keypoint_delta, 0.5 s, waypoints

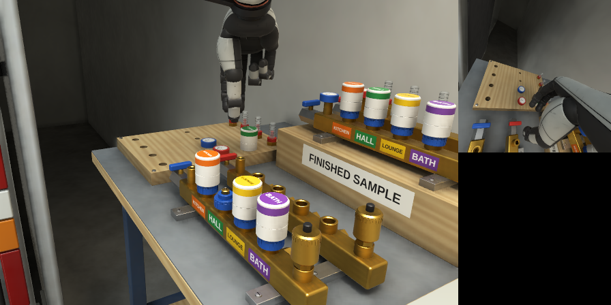R 12 180 752, 0 100 -1, 0 1 100, 50, tips 21 30 177, 34 102 178, 9 102 178, -14 57 94, -31 56 85. Base. Camera 1202, 1 34 94, 100 -2 0

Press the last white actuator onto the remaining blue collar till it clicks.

R536525616526501503476499504t500500500i500500500m500500500r500499499l500500500 B500500500
